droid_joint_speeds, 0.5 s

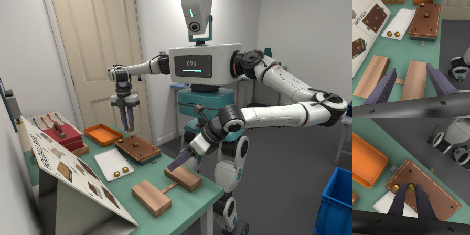R joints 76 62 -77 127 -96 94 -139, 362 -244 918, 1 0 -100, -40 92 -1, 23. L joints 42 60 -52 112 -83 58 -44, 433 126 902, 12 -70 -71, -99 -17 0, 76. Torso joints 367. Base. Camera 874 517 1281, -71 -62 -34, -63 77 -7

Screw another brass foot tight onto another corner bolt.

[0.04, 0.17, -0.06, 0.15, 0.02, -0.06, -0.85, 0.90, 0.00, 0.00, 0.00, 0.00, 0.00, 0.00, 0.00, 0.40, 0.001, 0.000, 0.000, 0.000]
